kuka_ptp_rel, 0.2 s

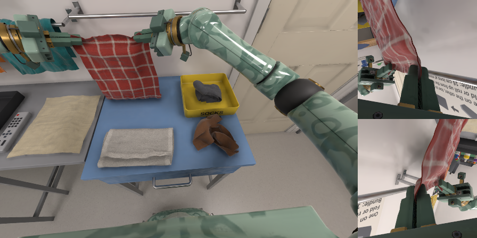R joints 79 18 -58 86 87 -42 152, 639 80 1077, 44 86 -26, -83 28 -48, 2. L joints 74 56 -48 78 149 -65 107, 644 271 1074, 46 -85 -26, 82 29 49, 2. Torso joints 258. Base. Head -5 55. Camera 172 -6 1281, 57 -5 -82, -9 -100 0

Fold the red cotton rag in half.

R: PTP_REL {A1 -2.18, A2 1.23, A3 -0.51, A4 3.16, A5 -3.21, A6 0.92, A7 1.92}
R: GRIP(0.0)
L: PTP_REL {A1 -3.33, A2 1.83, A3 0.74, A4 3.01, A5 0.20, A6 1.83, A7 -1.90}
L: GRIP(0.0)
